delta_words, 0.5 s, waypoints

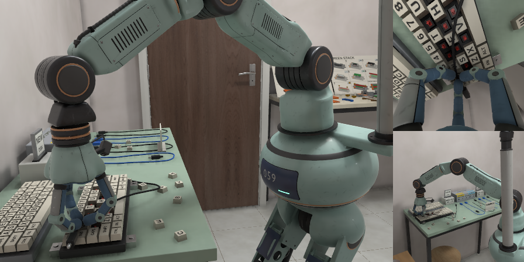R -205 288 518, 0 100 -1, 67 -1 -75, 9, tips 0 -15 132, 9 6 131, -10 5 130. Base. Camera 1173, -1 23 97, 100 2 0

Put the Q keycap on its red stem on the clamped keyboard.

R down 5 tipaway 0 open 12t500497501i507504502m494504503 B500500500
